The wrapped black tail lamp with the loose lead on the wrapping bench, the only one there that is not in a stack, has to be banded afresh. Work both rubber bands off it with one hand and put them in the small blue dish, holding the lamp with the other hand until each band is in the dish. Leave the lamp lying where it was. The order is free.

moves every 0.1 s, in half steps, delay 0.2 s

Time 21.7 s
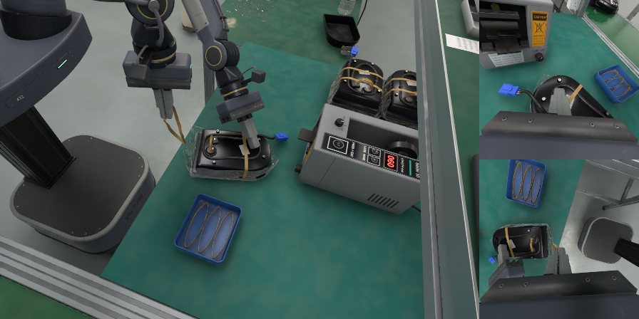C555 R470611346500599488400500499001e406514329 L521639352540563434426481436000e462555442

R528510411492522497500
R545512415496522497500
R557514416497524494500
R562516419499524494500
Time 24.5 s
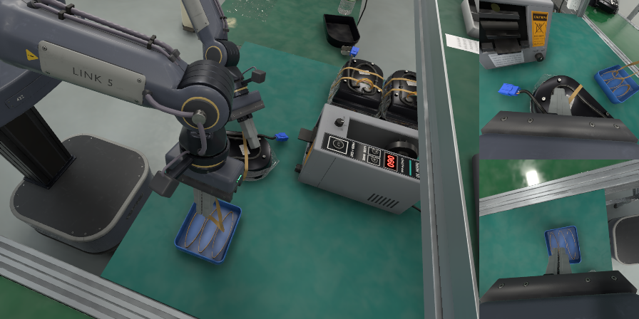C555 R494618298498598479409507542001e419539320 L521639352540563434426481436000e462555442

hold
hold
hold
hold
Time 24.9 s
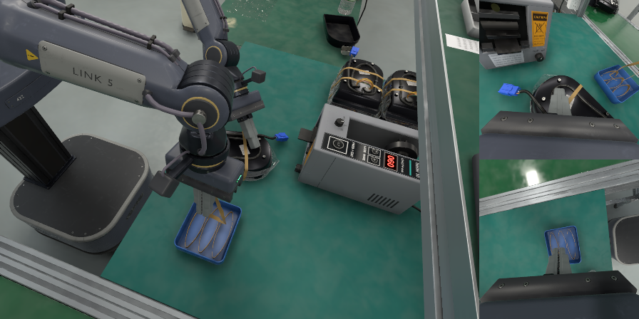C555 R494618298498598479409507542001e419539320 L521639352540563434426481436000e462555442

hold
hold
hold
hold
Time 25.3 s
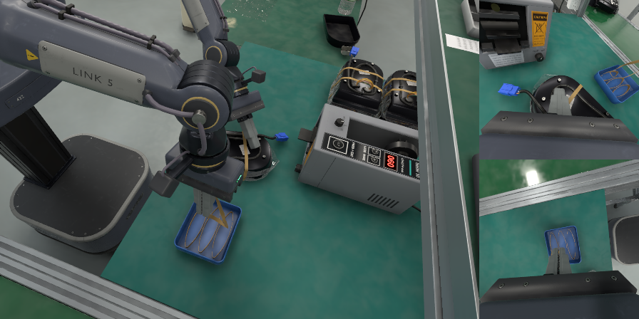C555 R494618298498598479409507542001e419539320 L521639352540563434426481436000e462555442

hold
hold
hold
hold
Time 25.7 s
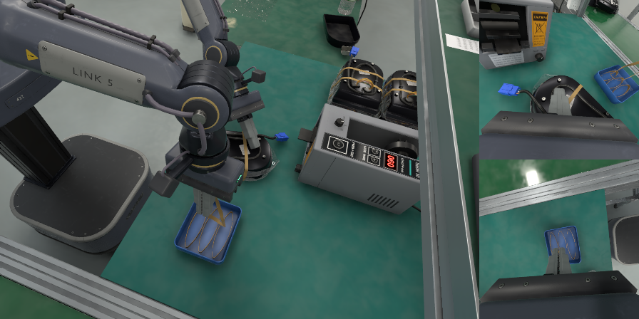C555 R494618298498598479409507542001e419539320 L521639352540563434426481436000e462555442

R505506509500512498500
R512516516499524494500
R517524524499534492500
R517524524501538490500
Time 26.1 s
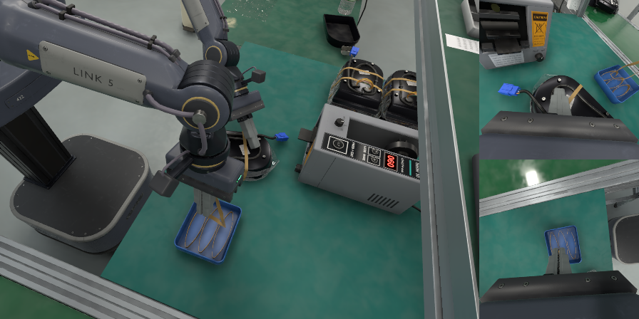C555 R494618299498598479411508544001e420540320 L521639352540563434426481436000e462555442

R517528524501536492500
R517528520499530492500
R512530513499520494500
R504528499499512496500
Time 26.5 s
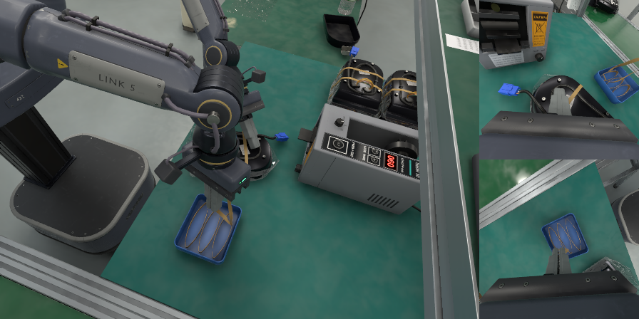C555 R498623303499598480425513565001e423546324 L521639352540563434426481436000e462555442

R493528481
R488528467500502500500
R482528456
R477530451
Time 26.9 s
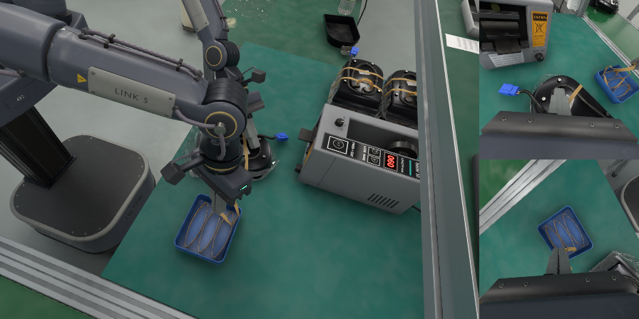C555 R499630303499598479433515572001e425551325 L521639352540563434426481436000e462555442

R477528453500500500500
R480530456
R486534470
R492536485
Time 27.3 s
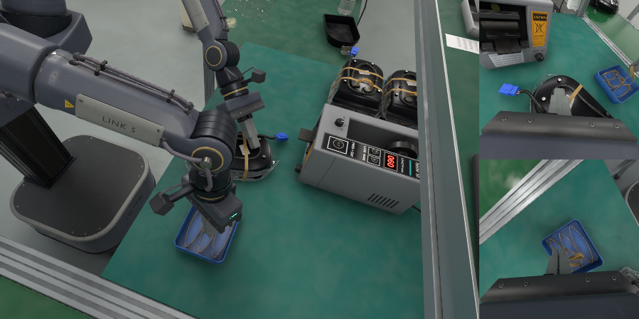C555 R496636294499598479433514573001e423552319 L521639352540563434426481436000e462555442

R496538499
R501534506
R501520508
hold
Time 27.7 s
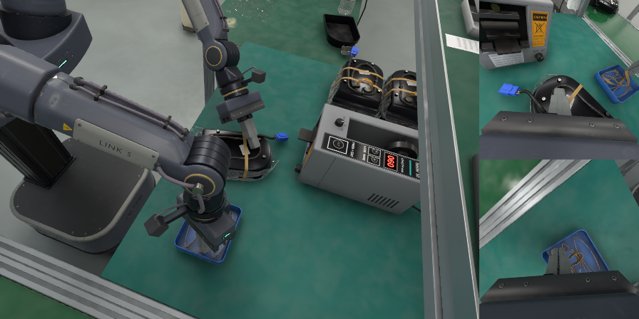C555 R494644290499598479433514573001e423557317 L521639352540563434426481436000e462555442

hold
hold
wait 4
R498498500500500502513
hold
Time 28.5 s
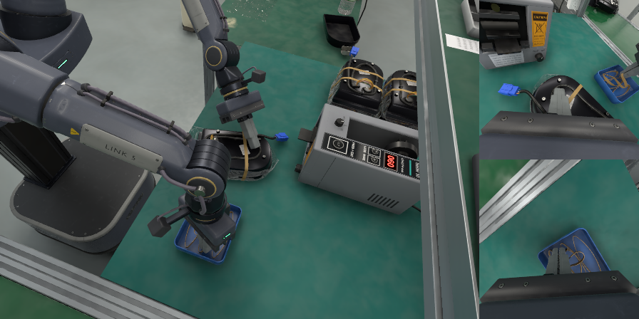C555 R494646291499598479433514573001e424559317 L521639352540563434426481436000e462555442

R498500500500500500500
hold
hold
hold
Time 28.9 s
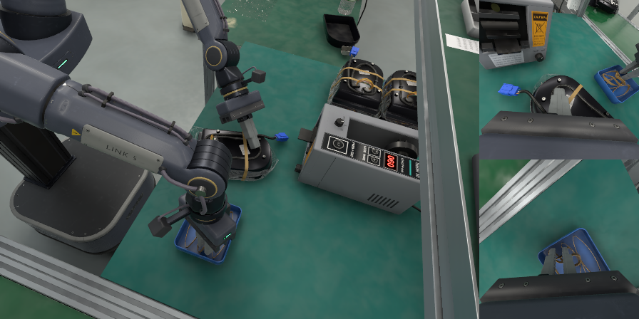C555 R494646291498598479433514572014e424559317 L521639352540563434426481436000e462555442

R496482501500494500503
R492454501500484502500
R493434507501474504503
R496434515499468506500
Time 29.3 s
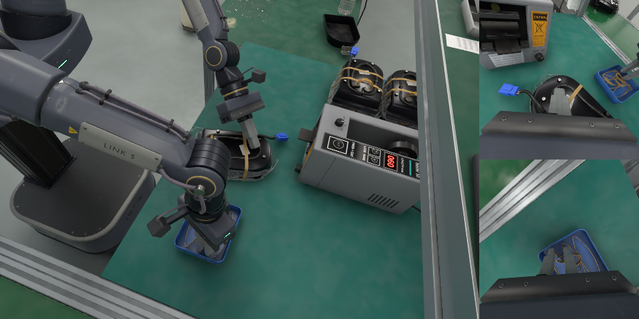C555 R494644290499598479430514571017e424558317 L521639352540563434426481436000e462555442

R508452527499466506500
R519468540499466504500
R529484551499466504500
R536494560497464504500
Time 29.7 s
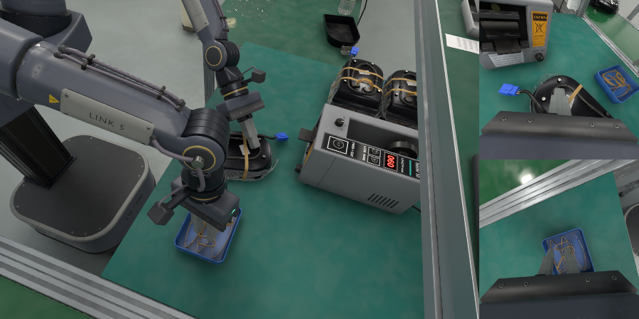C555 R495632295500598479416511552020e422548318 L521639352540563434426481436000e462555442

R541504565497462504503
R544508569496462503500
R541512565496466501504
R539514563496468497500
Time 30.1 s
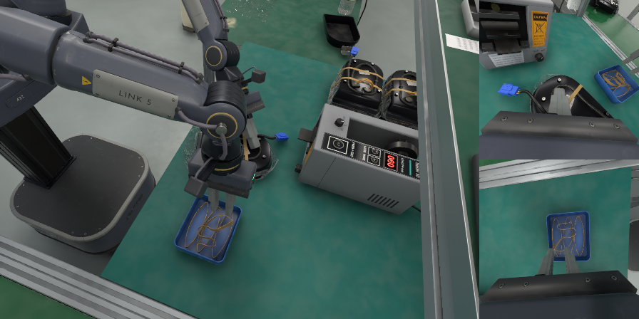C555 R503632307503597477405509528020e425552325 L521639352540563434426481436000e462555442

R532516556495470495500
R527518553497474490500
R522518541498480484500
R516518532497484476500
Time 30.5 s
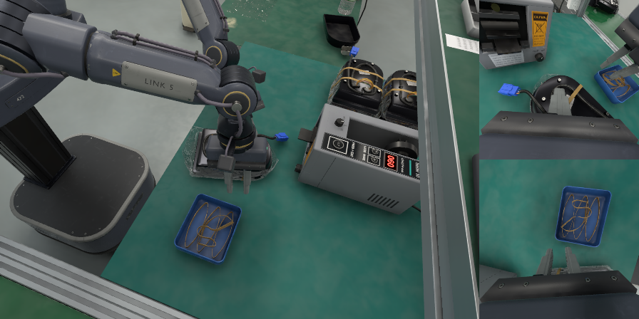C555 R511635320510596475401512505024e428560334 L521639352540563434426481436000e462555442

R510518529498488470500
R506520527499492466500
R503520524500494468500
R501518522500496472500
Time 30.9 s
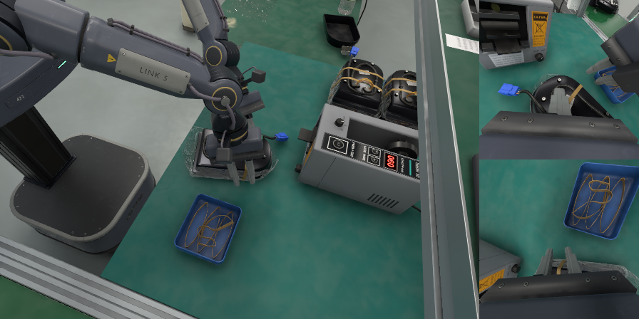C555 R514639327530592475405529494024e427551336 L521639352540563434426481436000e462555442

R499516520502498482500
R501510520501500492500
R500508518
R500504518
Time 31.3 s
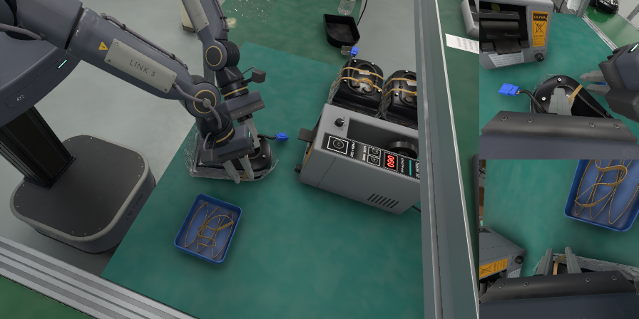C555 R514643331545586477411545492024e426545339 L521639352540563434426481436000e462555442

R500504512
hold
R497502510502498500476
hold
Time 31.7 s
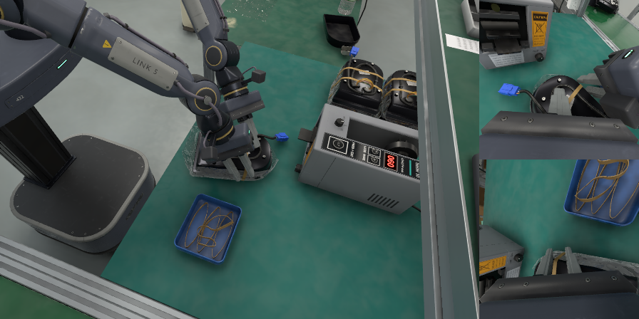C555 R515644333546586475411545492024e426546342 L521639352540563434426481436000e462555442

hold
R499502510
hold
hold
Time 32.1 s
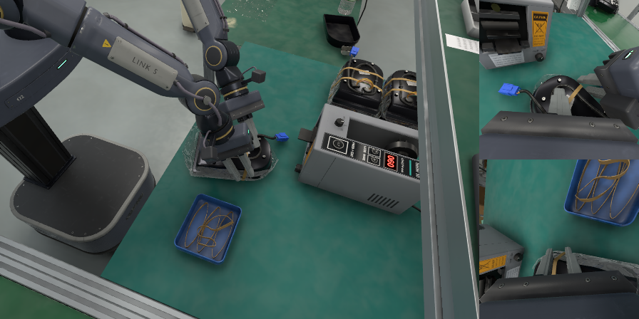C555 R515644333546585476411545492019e426545342 L521639352540563434426481436000e462555442

hold
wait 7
R497502510
R489502508502500502500 L496512503
R480500505503500504500
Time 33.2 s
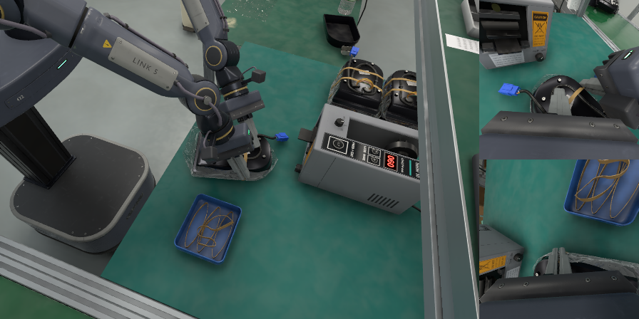C555 R515644333546585476411545492002e426546342 L521639352540563434426481436000e462555443

R476498501499494508500 L499512504
R475496495494488513500
R477494491488480518500 L499512506
R476492487485476522500
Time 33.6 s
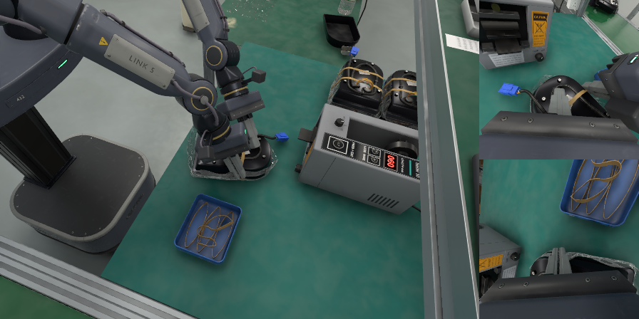C555 R512644333544587476410542489001e425544341 L521639352540563434425480436000e462555443

R472490488485476524500 L499512508
R466488488487476526500
R462488489489476526500 L501512508
R458490489490478528500
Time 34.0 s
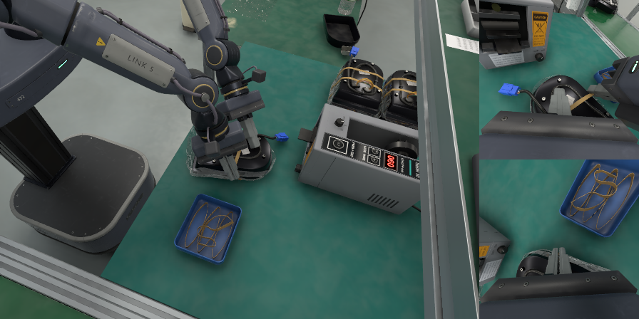C555 R507643332535590475408527471001e425543338 L521639352540563433425480437000e462555443

R454492490490478528500
R454492488490478528500 L501514508
R450492489490476530500 L503514510
R448492487490474530500
